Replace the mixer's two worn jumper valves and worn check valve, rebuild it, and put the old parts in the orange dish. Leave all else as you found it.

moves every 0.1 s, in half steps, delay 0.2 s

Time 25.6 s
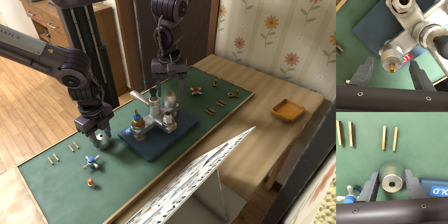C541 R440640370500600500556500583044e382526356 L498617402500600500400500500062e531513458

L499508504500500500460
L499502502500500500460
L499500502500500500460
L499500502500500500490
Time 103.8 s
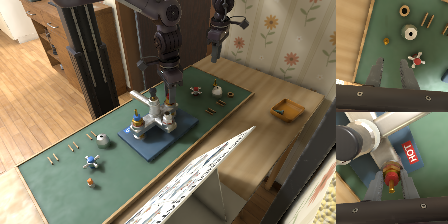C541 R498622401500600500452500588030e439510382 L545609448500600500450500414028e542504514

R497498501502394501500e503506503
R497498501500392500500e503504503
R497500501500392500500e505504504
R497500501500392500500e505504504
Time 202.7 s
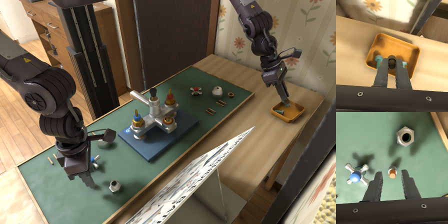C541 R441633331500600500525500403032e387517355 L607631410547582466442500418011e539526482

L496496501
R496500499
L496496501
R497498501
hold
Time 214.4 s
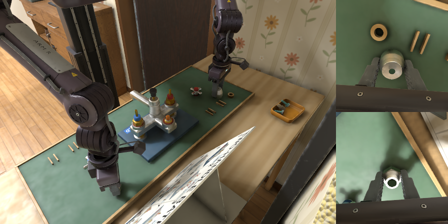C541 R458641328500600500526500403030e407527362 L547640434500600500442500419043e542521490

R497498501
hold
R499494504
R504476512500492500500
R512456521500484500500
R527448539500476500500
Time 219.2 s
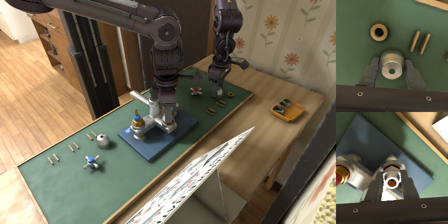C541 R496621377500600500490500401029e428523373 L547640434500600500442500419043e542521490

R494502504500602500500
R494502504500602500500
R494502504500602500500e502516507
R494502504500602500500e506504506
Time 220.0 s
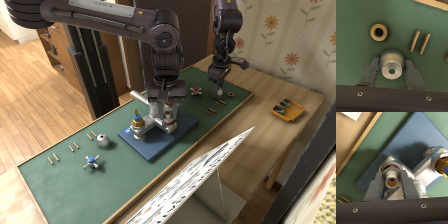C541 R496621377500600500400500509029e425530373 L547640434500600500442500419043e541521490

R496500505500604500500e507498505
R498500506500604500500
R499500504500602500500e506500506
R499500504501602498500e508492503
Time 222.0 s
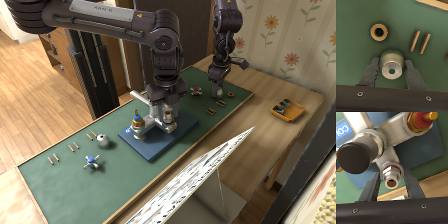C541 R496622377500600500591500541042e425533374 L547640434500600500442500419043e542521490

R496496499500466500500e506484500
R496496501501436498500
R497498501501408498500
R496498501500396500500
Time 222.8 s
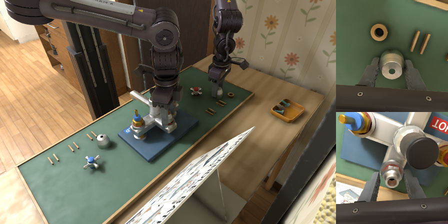C541 R496621377500600500525500597042e426527373 L547640434500600500442500419043e542521490

R496496499500394500500
R497498501500396500500
R497498501500396500500
R496498501500396500500
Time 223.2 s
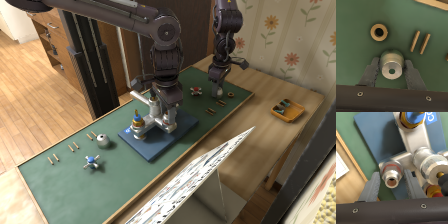C541 R496621377500600500447500585042e428521373 L547640434500600500442500419043e542521490

R497498501501394498500e512470508
R497498501501394498500
R496498501500396500500
R496498501500396500500
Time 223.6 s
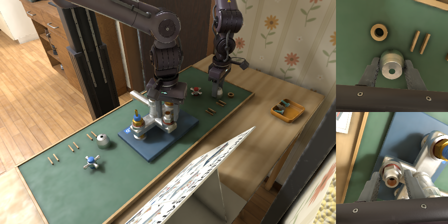C541 R496621377500600500402500519042e431515374 L547640434500600500442500419043e542521490

R497498501500394500500e511490510
R496498501500396500500e504500506
R496498501501396498500e504502501
R498498499501394498500e501504503
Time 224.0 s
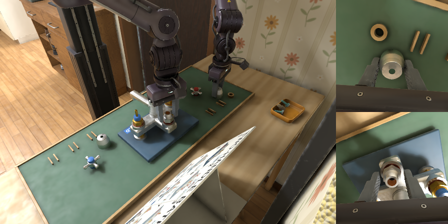C541 R496621377500600500419499442042e433510375 L547640434500600500442500419043e542521490

R496500501500394500500e505508504
R496498501500396500500e503506503
R498498499500396500500e504504506
R497500501500396500500e504506506
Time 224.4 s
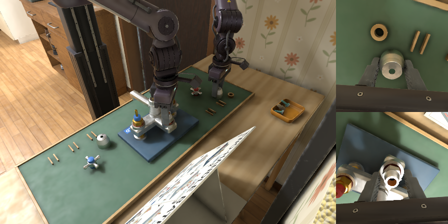C541 R495621377500600500487500401042e433510375 L547640434500600500442500419043e542521490

R497498501500398500460e504504506
R496498501500416500460e505504504
R496498501500440500460e505506504
R496498501500468500500
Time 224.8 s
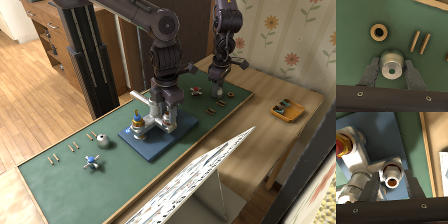C541 R496621377500600500562500421042e433510375 L547640434500600500442500419043e542521490

hold
R497500501500498500465
hold
hold
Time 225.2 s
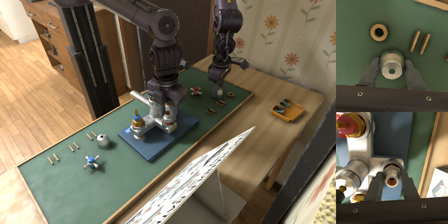C541 R496621377500600500581500442030e433510375 L547640434500600500442500418043e541521490

hold
R497498503501546498500
R497498503501594498500
R497498503500608500500
R497498501501610498500
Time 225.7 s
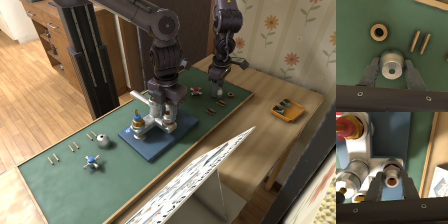C541 R496621377500600500573500431029e432511375 L547640434500600500442500419043e541521490

R497498501501610498500
R497498501500608500500
R497498501500608500500
R497498501500608500500
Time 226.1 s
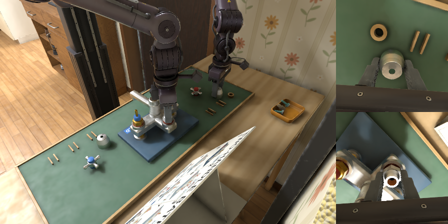C541 R496621377500600500498500400029e429518373 L547640434500600500442500419043e541521490

R497498501498608499500
R497498501498608499500
R497498501500608500500
R496498501500608500500
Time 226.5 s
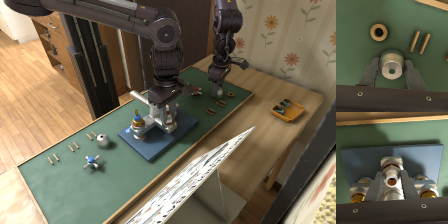C541 R496621377500600500424500435029e427524373 L547640434500600500442500419043e541521490

R496498501500608500500
R496498501500608500500e502510505
R496498501500608500500
R496498501500608500500e505500504
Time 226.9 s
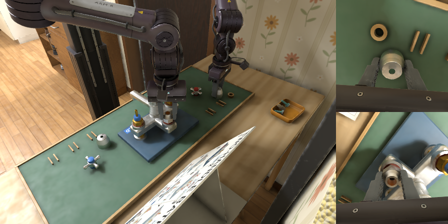C541 R496621377500600500401500513029e425530374 L547640434500600500442500419043e541521490

R496498501500608500500e508492503
R496498501500608500500e507498505
R496498501500608500500e507498505
R496498501500608500500e507498505
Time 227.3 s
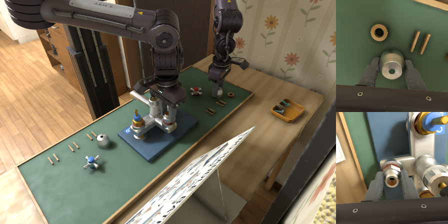C541 R496621377500600500443500582029e425530373 L547640434500600500442500418043e542521490

R496498501500608500500e507498505
R495496502500608500500e509500505
R495496502500608500500e506504506
R495496502500604500513
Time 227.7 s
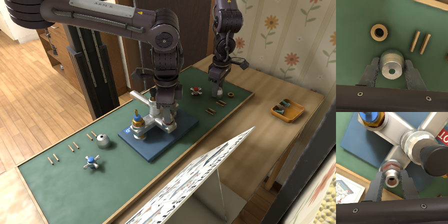C541 R496621377500600500523500597029e425530373 L547640434500600500442500418043e542521490

R495496502500586500500
R495496502500562500500
R495496502500534500500
hold
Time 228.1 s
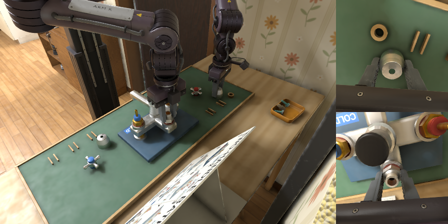C541 R496621377500600500580500561029e425532374 L547640434500600500442500419043e542521490

hold
hold
hold
hold
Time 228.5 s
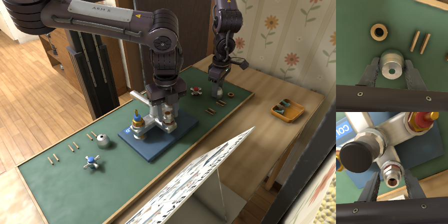C541 R496621377500600500591500542042e424533374 L547640434500600500442500419043e541521490

R497500501500484500500
R497500501500464500500
R496498501500434500500
R496498501500408500500e511474498
R496498499500398500500
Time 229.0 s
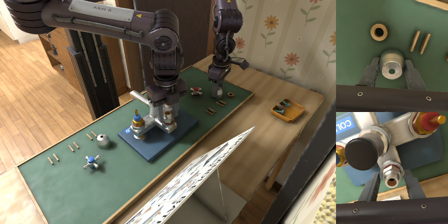C541 R496621377500600500584500554042e425532374 L547640434500600500442500419043e541521490

R497498501500396500500
R497498501500394500500
R496498501500394500500
R496498501500396500500
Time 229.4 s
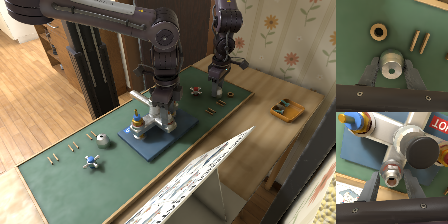C541 R496621377500600500525500597042e426527373 L547640434500600500442500419043e541521490

R497498501500396500500
R497498501500394500500e513472507
R497498501500394500500
R496498501500396500500
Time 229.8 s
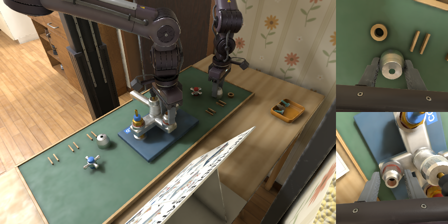C541 R496622377500600500446500584042e428523373 L547640434500600500442500419043e542521490

R496498501500396500500
R497498501500394500500e515470512
R497498501501394498500
R496496499500396500500
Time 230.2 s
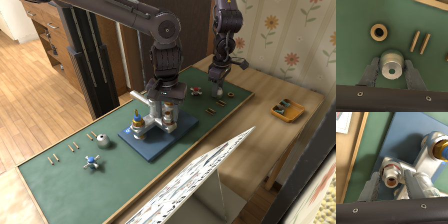C541 R496622377500600500402500519042e430517374 L547640434500600500442500419043e541521490

R496498501500396500500
R497498501500396500500e510496508
R497498501500396500500e503510503
R496500499500396500500e505506504
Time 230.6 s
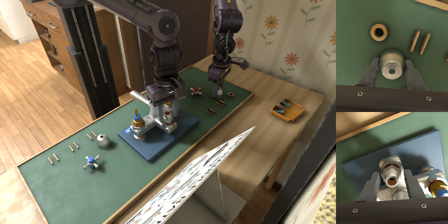C541 R496621377500600500419500441042e433510375 L547640434500600500442500419043e542521490

R496500501501394498500e504500501
R497498501500394500500e505506504
R496496501500394500500e506506502
R497498501502396501500e504506506
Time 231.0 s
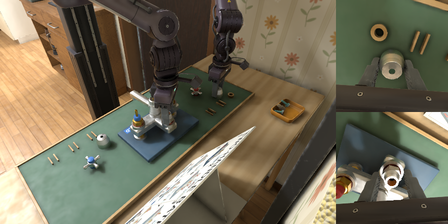C541 R496622377500600500487500401042e433510375 L547640434500600500442500418043e542521490

R496500501500400500460e507502505
R496500501500416500460e505506504
R497496501500438500460
R498498499500468500460
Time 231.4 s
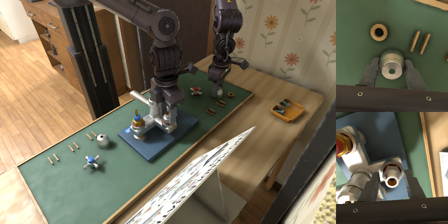C541 R496622377500600500562500421042e433510376 L547640434500600500442500419043e542521490

R497498503
hold
hold
hold
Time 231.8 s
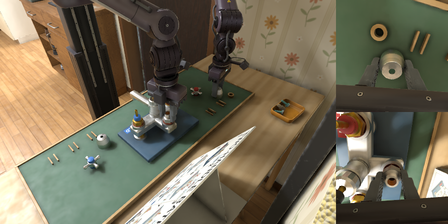C541 R496621377500600500582500443030e433509376 L547640434500600500442500419043e541521490

hold
R497498503501546498500
R497498503501592498500
R497498501501608498500
R497498501501610498500
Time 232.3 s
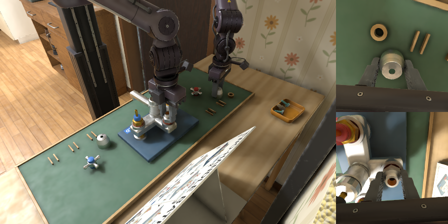C541 R496621377500600499566500425029e432510375 L547640434500600500442500419043e542521490

R497498501501610498500
R497498501501608498500
R497498501501608498500
R497498501500608500500
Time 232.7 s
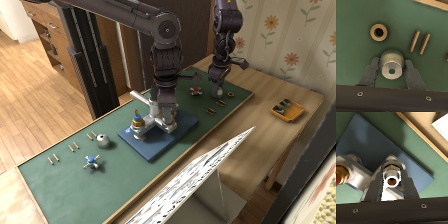C541 R496621377500600500488500401029e430517373 L547640434500600500442500419043e542521490

R497498501500608500500
R497498501500608500500
R496498501500608500500
R496498501500608500500
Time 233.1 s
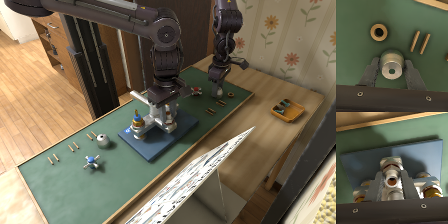C541 R496622377500600500418500443029e428524373 L547640434500600500442500419043e542521490

R496498501500608500500
R496498501498608499500e500514506
R496498501498608499500e502506505
R496498501500608500500e505500504
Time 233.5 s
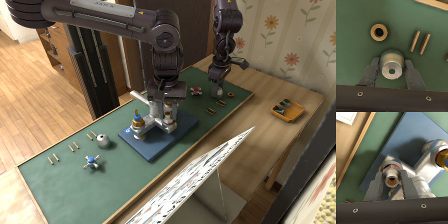C541 R496622377500600500403500523029e426530374 L547640434500600500442500419043e542521490

R496498501500608500500e507498505
R496496501500608500500e504502506
R496496501500608500500e504502506
R496496501500608500500e505500504
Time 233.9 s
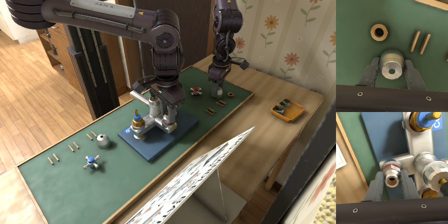C541 R496622377500600500451500587029e426530374 L547640434500600500442500419043e542521490

R496496501500608500500e505498504
R495496502500608500500e508492503
R495496502500608500500
R495496502500604500513e502512507
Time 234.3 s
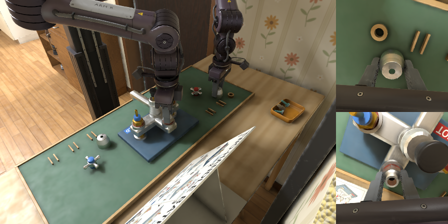C541 R496622377500600500532500595029e425531374 L547640434500600500442500418043e542521490

R495496502500586500500
R495496502500562500500
R495496502500534500500
hold
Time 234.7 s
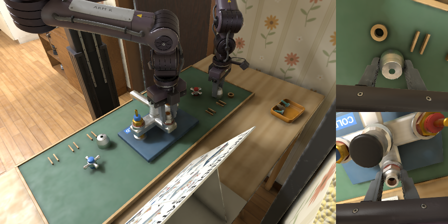C541 R496622377500600500586500551032e425532374 L547640434500600500442500419043e542521490

hold
hold
hold
hold
R497498501500458500500
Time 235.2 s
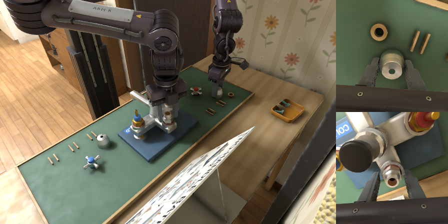C541 R496621377500600500591500542042e425533374 L547640434500600500442500419043e541521490

R497498501500416500500
R496498501500402500500
R496498501500402500500e511476500
R498498499500402500500
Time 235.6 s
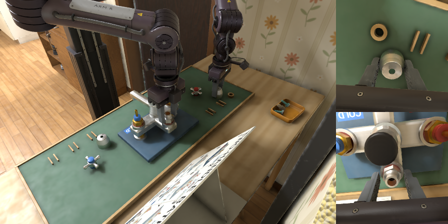C541 R496621377500600500566500575042e425531374 L547640434500600500442500419043e541521490

R498498499501402498500
R496498501500402500500
R496498501500402500500e511474504
R497498503500402500500
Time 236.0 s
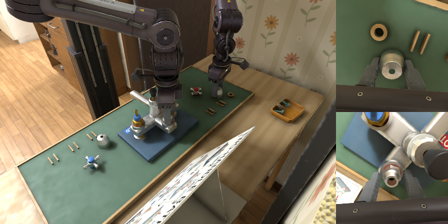C541 R496621377500600500505500600042e426527373 L547640434500600500442500419043e541521490

R497498501500402500500
R497498501500402500500
R496498501501402498500
R496498501501402498500e513472505
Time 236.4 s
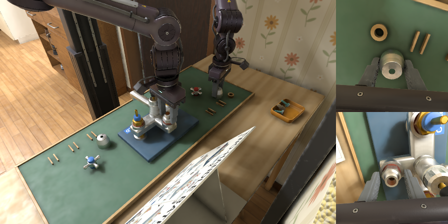C541 R496622377499600500428500569042e429521373 L547640434500600500442500418043e541521490

R496498499500402500500
R497496501500402500500
R497496501500406500460
R496498501500422500460
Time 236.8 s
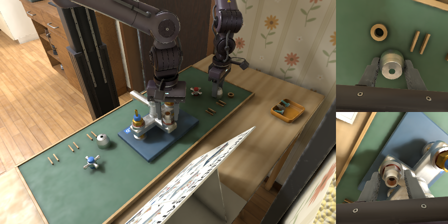C541 R496622377500600500400500510042e431515374 L547640434500600500442500419043e542521490

R496498501501444498460
R496500499501470498461
hold
hold
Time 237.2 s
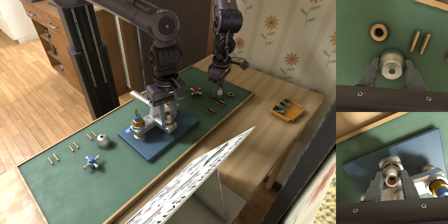C541 R496621377500600500414500450030e432511375 L547640434500600500442500419043e542521490

hold
hold
R498498499498542499500
R498498499498584499500
R498498499500596500500e498528499
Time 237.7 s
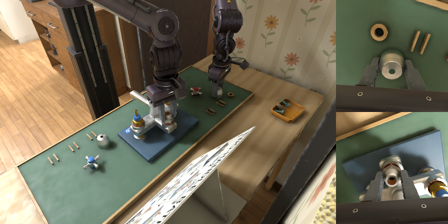C541 R496621377500600500412500452029e432510375 L547640434500600500442500418043e541521490

R496498499500596500500
R496498499500596500500
R496498501500596500500
R496498501500596500500
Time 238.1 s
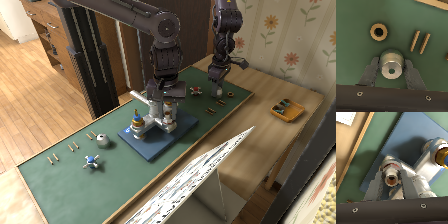C541 R496621377500600500403500524029e430516374 L547640434500600500442500419043e542521490

R496498501500596500500e499522504
R496498501500596500500
R496498501500596500500
R496498501500596500500
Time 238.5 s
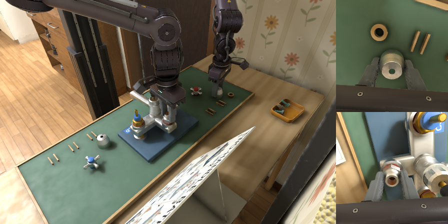C541 R496621377500600500444500583029e428522373 L547640434500600500442500419043e542521490

R494498500500594500500
R493498502500596500500
R495498502500592500500e502514507
R495498502500576500500
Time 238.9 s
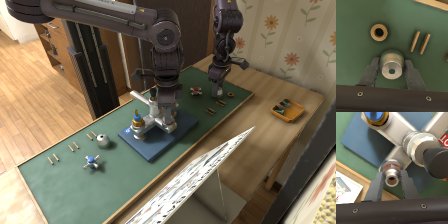C541 R496622377500600500515500599029e426527373 L547640434500600500442500419043e542521490

R495498502500558500500
R495498502500544500500
R495498502500538500500
R495498502500534500500
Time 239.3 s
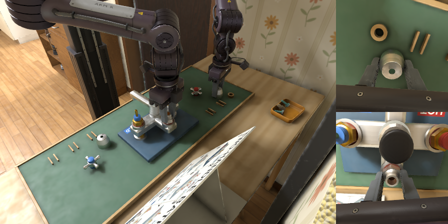C541 R496622377500600500564500577029e425530374 L547640434500600500442500419043e542521490

R495498502500528500500
R495498502500516500500
hold
R495498502500504500500
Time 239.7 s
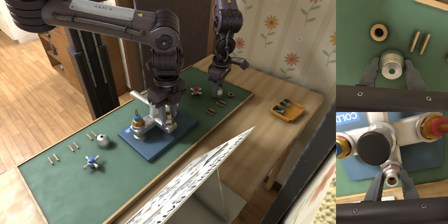C541 R496622377500600500578500562029e425532374 L547640434500600500442500419043e542521490

hold
R495498502500502500516
hold
hold
hold
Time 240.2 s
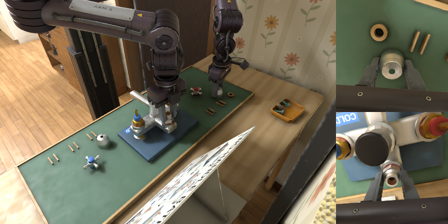C541 R496622377500600500579500561029e425532374 L547640434500600500442500419043e542521490

hold
hold
R497494501500500500517 L498496499
R497474501e505480498 L492478497
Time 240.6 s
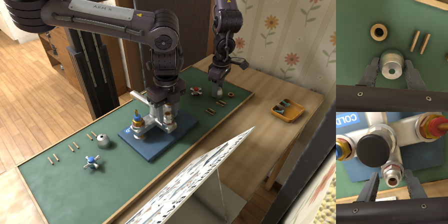C541 R495621377500600500580500560045e425532374 L547640434500600500442500419043e542521490

R493456495e500464487 L484456492
R474460472e481466474 L469444481
R453478447500496500500e463472466 L451442470
R437494433501494498500e453478460 L437440461
